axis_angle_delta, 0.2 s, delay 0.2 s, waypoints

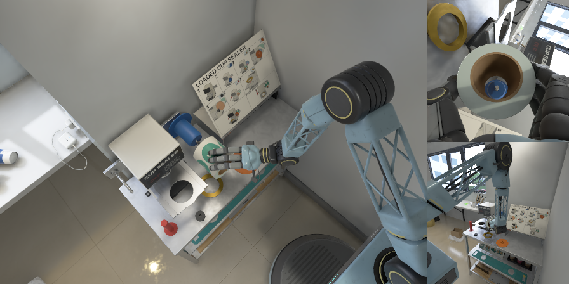R 736 114 192, 64 70 -32, -1 42 91, 117, tips 0 -73 175, 30 61 178, 0 67 178, -30 65 178. Base. Camera 361 377 1281, 38 -25 -89, -65 -75 -7

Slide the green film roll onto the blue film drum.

position: 6.4 0.4 0.3; rotation: 0.94 -0.28 0.21 0.5; gripper: 10.3; thumb: 0.0 3.8 0.0; index: 0.0 -1.9 -0.1; middle: 0.0 -2.2 0.0; ring: 0.0 -2.0 0.0
base: -0.1 0.0 0.0
